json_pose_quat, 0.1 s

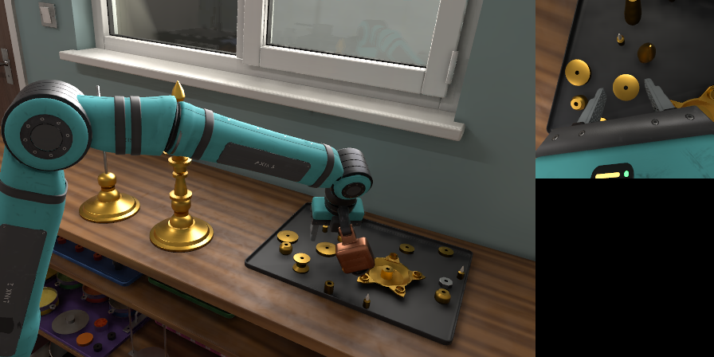R 457 -632 52, 40 7 -92, 17 -98 0, 68. Base. Camera -474 -572 622, 90 9 -42, 13 -99 6
{"arm": {"position": [0.457, -0.632, 0.052], "rotation": [0.016, -0.975, -0.086, -0.205], "gripper": 0.068}, "base": [0.000, 0.000, 0.000]}

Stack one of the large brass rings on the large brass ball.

{"arm": {"position": [0.457, -0.632, 0.048]}}
